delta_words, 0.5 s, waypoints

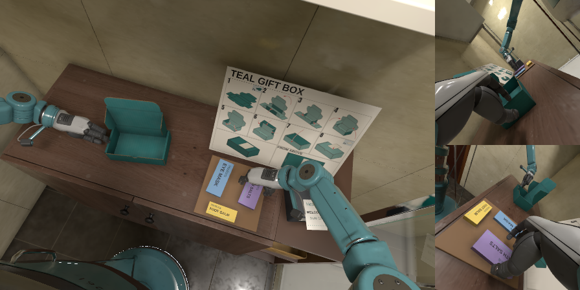R 177 752 217, 0 100 0, -91 0 42, 43, tips 15 7 124, 15 87 125, 6 44 74. L -301 742 353, 51 86 -6, -85 52 12, 13, tips 15 -27 125, 15 -66 125, 7 -43 74. Base. Camera 797, 8 90 43, 100 -8 0

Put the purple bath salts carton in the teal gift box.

R right 1 down 23 away 1 tipaway 0t500499500i500500500m500500500 L left 2 down 9 near 1 tipleft 1 close 13t500500500i501510498m500500500
